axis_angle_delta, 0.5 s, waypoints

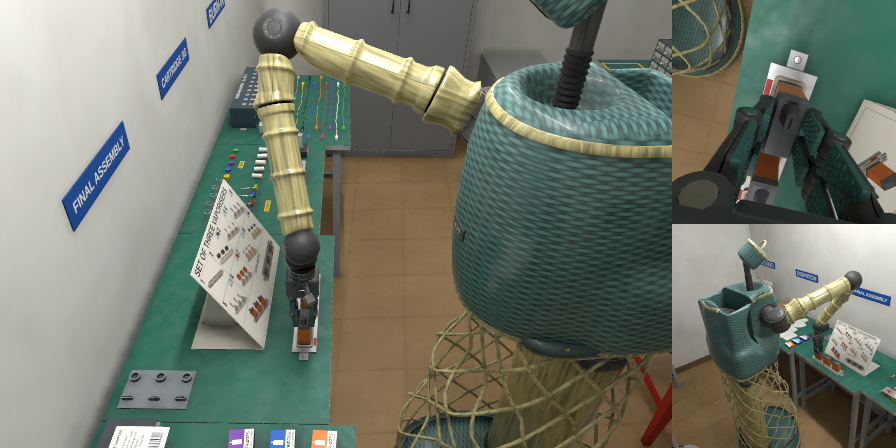R 511 -146 94, 0 -1 -100, 99 -12 0, 30. Base. Camera 535 809 1104, -9 -79 -60, -99 11 0

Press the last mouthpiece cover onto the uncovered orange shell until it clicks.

position: -0.1 0.0 -0.1; rotation: 0.61 0.14 -0.78 1.1; gripper: 4.4
base: 0.0 0.0 0.0
